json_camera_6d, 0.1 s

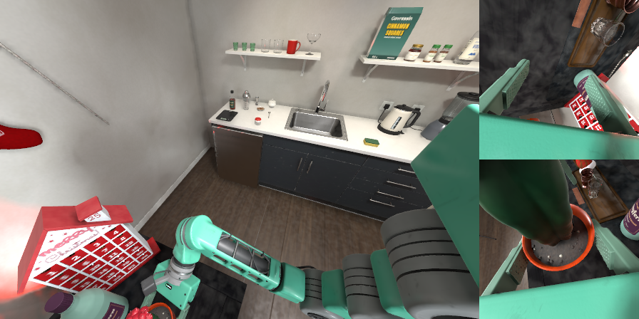R -206 418 394, -36 92 -16, -89 -29 34, 87. L -292 578 332, -32 47 82, -87 -50 -6, 90. Base. Head -68 42. Camera 1706, 0 -74 -67
{"right": {"position": [-0.206, 0.418, 0.394], "rotation": [-0.265, -0.270, -0.926, -0.893, -0.293, 0.341], "gripper": 0.087}, "left": {"position": [-0.292, 0.578, 0.332], "rotation": [-0.378, 0.728, -0.572, -0.867, -0.495, -0.057], "gripper": 0.090}, "base": [0.000, 0.000, 0.000], "head": [-1.185, 0.733]}

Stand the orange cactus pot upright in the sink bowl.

{"right": {"position": [-0.206, 0.417, 0.394], "rotation": [-0.264, -0.272, -0.925, -0.893, -0.293, 0.341], "gripper": 0.084}, "left": {"position": [-0.291, 0.577, 0.332], "rotation": [-0.378, 0.728, -0.572, -0.867, -0.495, -0.057], "gripper": 0.090}, "base": [0.000, -0.043, -0.013], "head": [-1.185, 0.733]}
